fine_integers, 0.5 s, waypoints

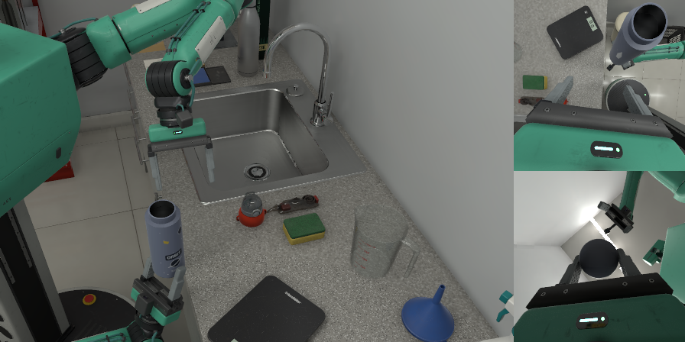R 473 -1 1059, 10 40 91, -97 26 -1, 67. L 448 118 1184, 31 -30 -90, -78 -63 -6, 98. Camera 912 -531 1911, -32 68 -66, 89 45 4
47340,-66,105919,-2874,3589,12836,6656,44823,11771,118358,26400,-12873,6324,9794

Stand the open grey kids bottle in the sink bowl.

47318,-97,106005,-2865,3583,12836,5687,44399,2955,122765,26436,-10033,8439,10094
